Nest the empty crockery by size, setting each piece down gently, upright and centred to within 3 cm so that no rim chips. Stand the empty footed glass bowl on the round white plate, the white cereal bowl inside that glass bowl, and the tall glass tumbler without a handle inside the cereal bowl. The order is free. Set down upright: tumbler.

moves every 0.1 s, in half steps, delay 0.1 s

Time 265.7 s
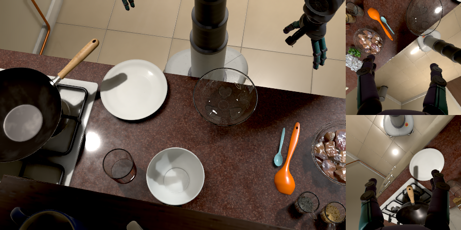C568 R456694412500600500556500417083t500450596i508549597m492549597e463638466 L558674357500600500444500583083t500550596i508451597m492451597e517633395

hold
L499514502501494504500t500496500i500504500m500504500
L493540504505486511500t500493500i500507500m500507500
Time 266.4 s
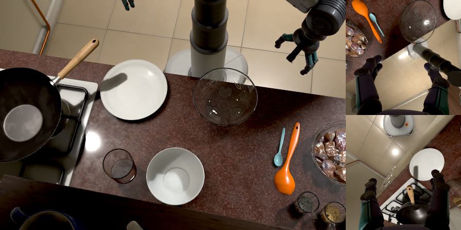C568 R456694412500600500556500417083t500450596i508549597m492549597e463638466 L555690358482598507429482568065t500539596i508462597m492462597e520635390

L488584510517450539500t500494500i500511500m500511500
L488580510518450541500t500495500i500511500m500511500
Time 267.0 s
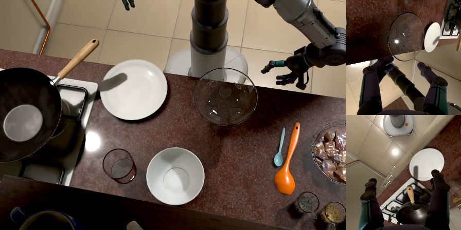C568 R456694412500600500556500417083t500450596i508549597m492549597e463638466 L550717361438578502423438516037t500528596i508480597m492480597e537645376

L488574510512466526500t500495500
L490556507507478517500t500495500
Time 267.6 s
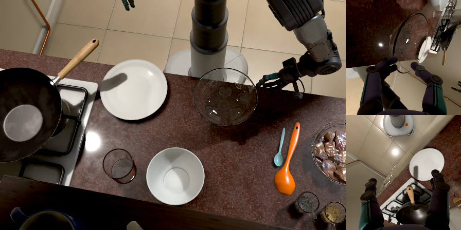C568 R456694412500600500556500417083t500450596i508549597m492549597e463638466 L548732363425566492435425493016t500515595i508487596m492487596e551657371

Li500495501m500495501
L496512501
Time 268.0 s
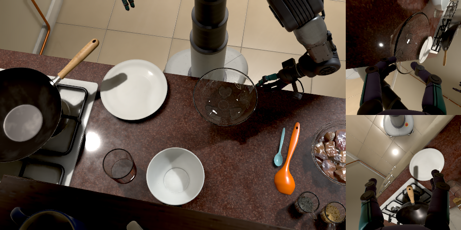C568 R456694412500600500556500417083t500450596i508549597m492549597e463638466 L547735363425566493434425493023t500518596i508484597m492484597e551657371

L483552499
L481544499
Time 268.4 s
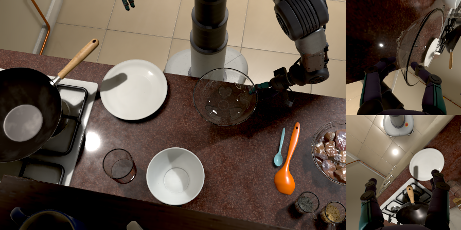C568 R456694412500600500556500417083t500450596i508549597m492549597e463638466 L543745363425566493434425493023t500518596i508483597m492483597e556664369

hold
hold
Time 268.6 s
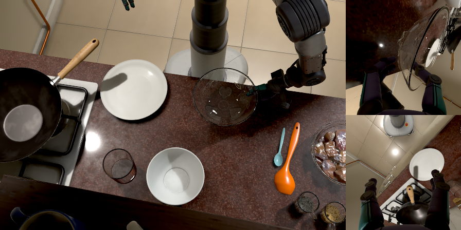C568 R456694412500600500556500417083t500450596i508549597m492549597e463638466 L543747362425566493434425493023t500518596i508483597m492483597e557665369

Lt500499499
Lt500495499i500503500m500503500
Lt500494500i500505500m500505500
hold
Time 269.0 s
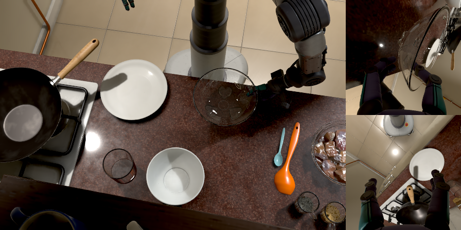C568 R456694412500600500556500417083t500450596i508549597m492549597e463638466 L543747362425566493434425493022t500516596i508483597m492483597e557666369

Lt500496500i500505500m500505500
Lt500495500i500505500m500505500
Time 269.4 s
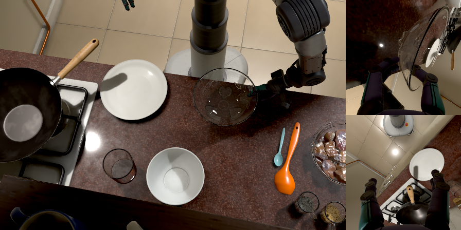C568 R456694412500600500556500417083t500450596i508549597m492549597e463638466 L543746362425566493434425493010t500510596i508489597m492489597e557666369

Lt500495500i500505500m500505500
Lt500499500i500505500m500505500
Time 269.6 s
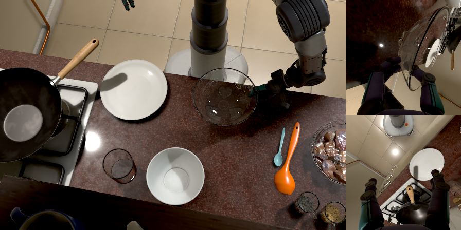C568 R456694412500600500556500417083t500450596i508549597m492549597e463638466 L543746362425566493434425493005t500508596i508492597m492492597e557666369

Li500505500m500501500
Lt500489495i500507497m500507497
Lt500475483i500517489m500518489
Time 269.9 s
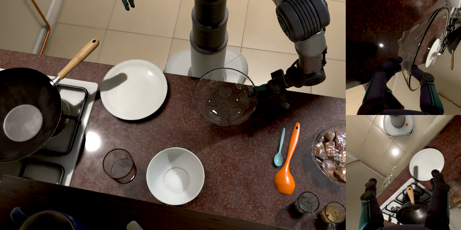C568 R456694412500600500556500417083t500450596i508549597m492549597e463638466 L543746362425566493434425493002t500508597i508494598m492494597e557666369

Lt500468469i500525480m500526480
Lt500469467i500527478m500527479
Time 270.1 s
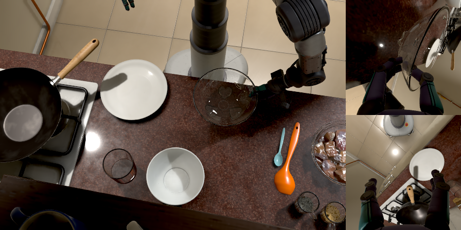C568 R456694412500600500556500417083t500450596i508549597m492549597e463638466 L543747362425566493434425493000t500505596i508495597m492495596e557666369

L500496500t500469468i500527479
L500488500t500470469
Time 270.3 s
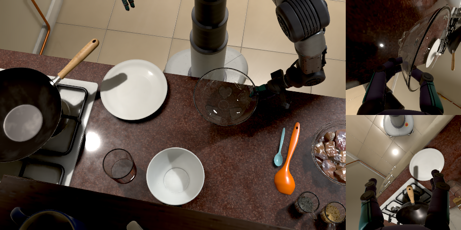C568 R456694412500600500556500417083t500450596i508549597m492549597e463638466 L543747362426567493434425493000t500504595i508495596m492495596e557666369

L501478502m500528479
L501470502
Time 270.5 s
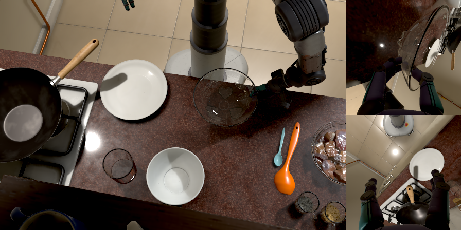C568 R456694412500600500556500417083t500450596i508549597m492549597e463638466 L543745362426567493434426493000t500504595i508495596m492495596e556665369

L501460502
L501456502
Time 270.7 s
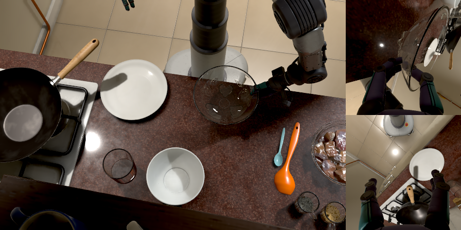C568 R456694412500600500556500417083t500450596i508549597m492549597e463638466 L543742362426567493433426493000t500504595i508495596m492495596e555662370

L500466500
L500482500
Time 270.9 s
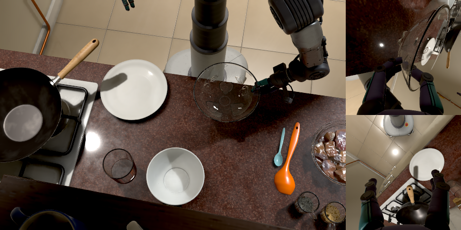C568 R456694412500600500556500417083t500450596i508549597m492549597e463638466 L543737363426567493433426493000t500504595i508495596m492495596e552659370

hold
hold
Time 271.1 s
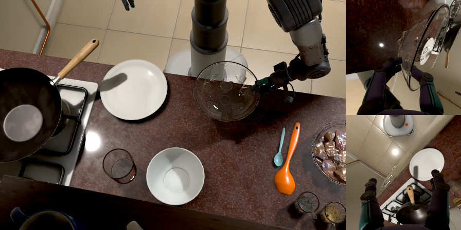C568 R456694412500600500556500417083t500450596i508549597m492549597e463638466 L543736362426567493433426493000t500504595i508495596m492495596e551658370

L496498501
L479492506
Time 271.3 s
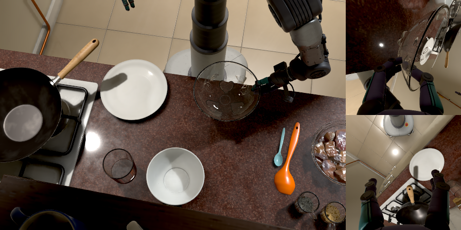C568 R456694412500600500556500417083t500450596i508549597m492549597e463638466 L543736362426567493434426493000t500504595i508495596m492495596e551657370

L457486510
L431486514499502502500
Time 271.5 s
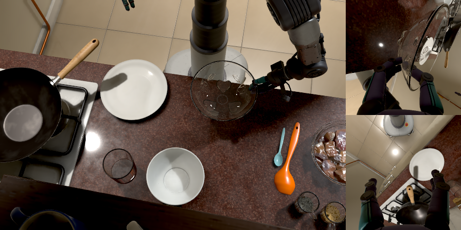C568 R456694412500600500556500417083t500450596i508549597m492549597e463638466 L540736363426567493434426493000t500504595i508495596m492495596e550657371

L411492517499504502500
L399496519499504502500
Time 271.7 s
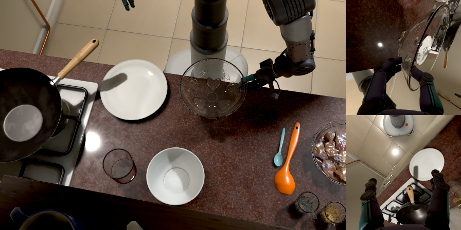C568 R456694412500600500556500417083t500450596i508549597m492549597e463638466 L531735365426567493434426494000t500504595i508495596m492495596e547654372

L395496520499504502500e468488505
L396496522499504502500
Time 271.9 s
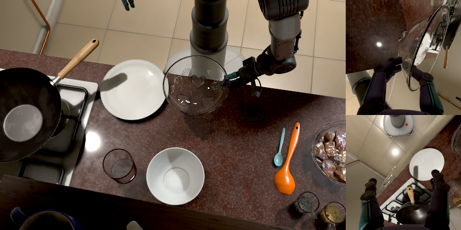C568 R456694412500600500556500417083t500450596i508549597m492549597e463638466 L520735367426567494434425495000t500504595i508495596m492495596e544651372

L396498522499504502500
R501498502 L397496519499504502500
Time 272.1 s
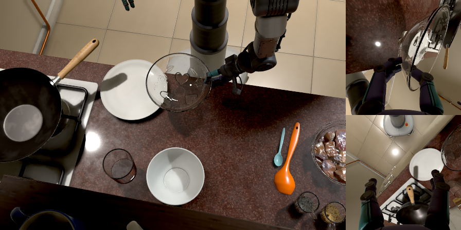C568 R456694412500600500556500417083t500450596i508549597m492549597e463639466 L508735369426567495433426496000t500504595i508495596m492495596e540650373

L403496518
L413500517499502502500
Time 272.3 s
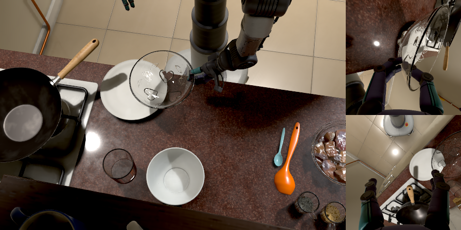C568 R456694412500600500556500417083t500450596i508549597m492549597e463638466 L497735371426567496433426498000t500504595i508495596m492495596e537651373

L423504514499502502500
L435514513501502502500
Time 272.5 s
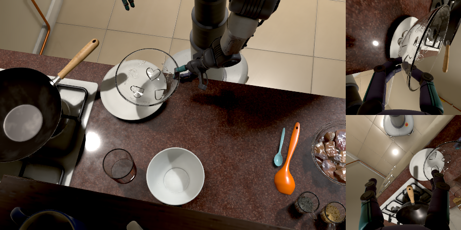C568 R456694412500600500556500417083t500450596i508549597m492549597e463638466 L488735373426567496433426498000t500504595i508495596m492495596e531651373

L448522509
L466528506
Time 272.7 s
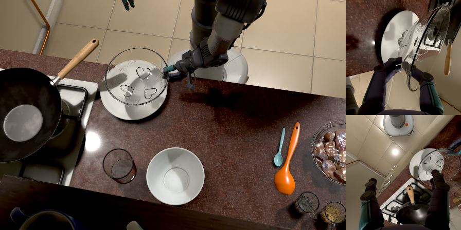C568 R456694412500600500556500417083t500450596i508549597m492549597e463638466 L481737374426567497433426499000t500504595i508495596m492495596e526653373

L482530503
L494526502
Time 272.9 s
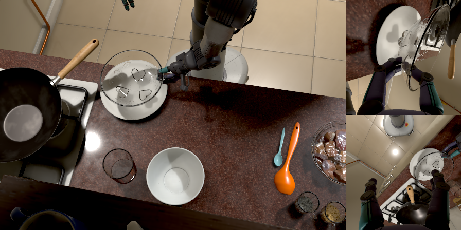C568 R456694412500600500556500417083t500450596i508549597m492549597e463638466 L478741375426567497433426498000t500504595i508495596m492495596e521657373

L498520501t500470470i500528478m500528478
hold
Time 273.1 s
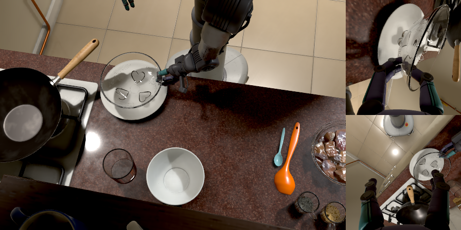C568 R456694412500600500556500417083t500450596i508549597m492549597e463638466 L478744375426567497433426498000t500504595i508495596m492495596e519660372

L502500501
hold
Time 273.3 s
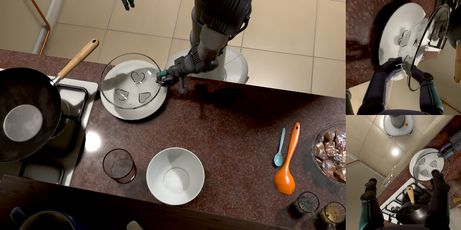C568 R456694412500600500556500417083t500450596i508549597m492549597e463638466 L477745375426567497433426499000t500504595i508495596m492495596e519661372

hold
hold
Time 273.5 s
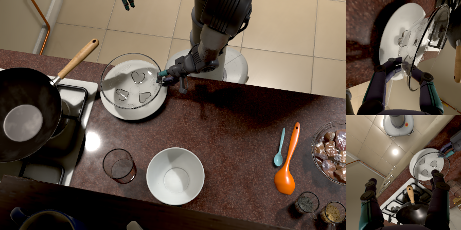C568 R456694412500600500556500417083t500450596i508549597m492549597e463638466 L478745375426567497433426499000t500504595i508495596m492495596e519661372

hold
L500502500t500481488i500516491m500516491
Lt500501500i500501500m500501500
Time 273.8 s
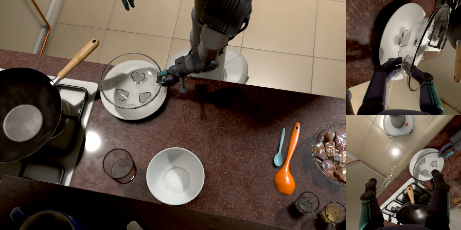C568 R456694412500600500556500417083t500450596i508549597m492549597e463638466 L478745375426567497433426499000t500504595i508495596m492495596e519661372

L500500500i500499500m500499500
hold
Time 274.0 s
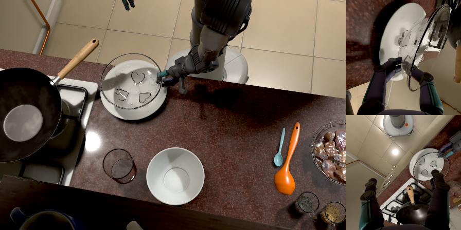C568 R456694412500600500556500417083t500450596i508549597m492549597e463638466 L477745375426567497433425499000t500505596i508495596m492494596e519662371

L501500502500500500500t500500499i500499500m500499500
Li500499500m500499500
L501498502t500504500i500495500m500495500
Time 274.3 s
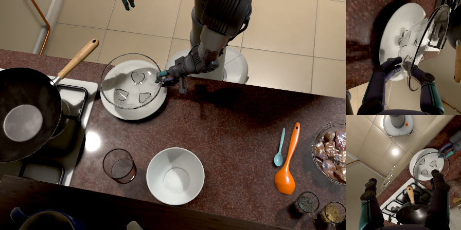C568 R456694412500600500556500417083t500450596i508549597m492549597e463638466 L477745375425567497434425499003t500507596i508493597m492493597e519662371

L502494499t500508500i500493500m500493500
L506486500t500508500
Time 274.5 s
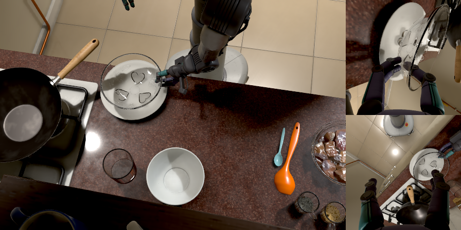C568 R456694412500600500556500417083t500450596i508549597m492549597e463638466 L477745375425566497434425499007t500509596i508491597m492491597e519662371

L507480502t500505500
L504484501
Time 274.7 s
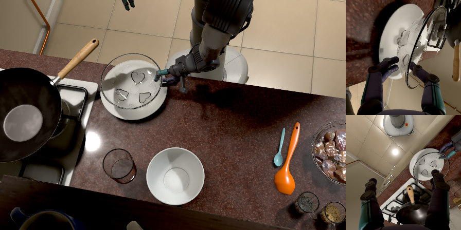C568 R456694412500600500556500417083t500450596i508549597m492549597e463638466 L478743375425567497433425499016t500514596i508487597m492487597e519660372

L502494499
hold
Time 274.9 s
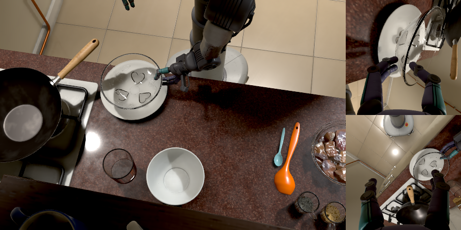C568 R456694412500600500556500417083t500450596i508549597m492549597e463638466 L478742375425567497433425499018t500515596i508486597m492486597e520659372

hold
L509476495t500502500i500498500m500498500
L519456486500496500500
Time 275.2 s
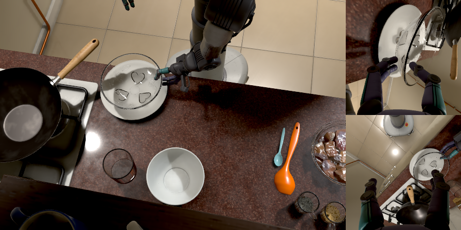C568 R456694412500600500556500417083t500450596i508549597m492549597e463638466 L479742375425567497433425499018t500515596i508486597m492486597e520659372

L530458460501486498500
L536472436503474495500
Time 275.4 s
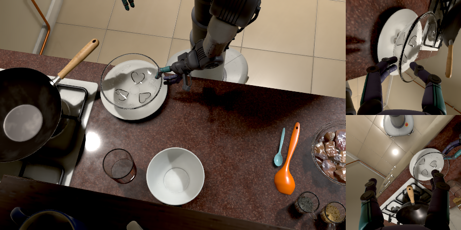C568 R456694412500600500556500417083t500450596i508549597m492549597e463638466 L480737373425567496434425498020t500516596i508485597m492485597e524654373

L537484425503468495500
L533492428503468495500
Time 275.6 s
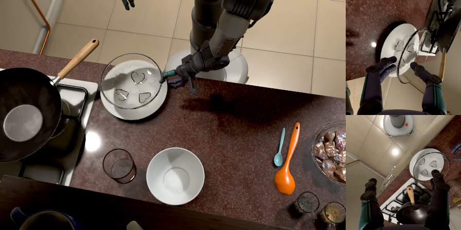C568 R456694412500600500556500417083t500450596i508549597m492549597e463638466 L484734366427568490433427491022t500517596i508484597m492484597e529651373

L530494431503466495500
L529494435502466493500
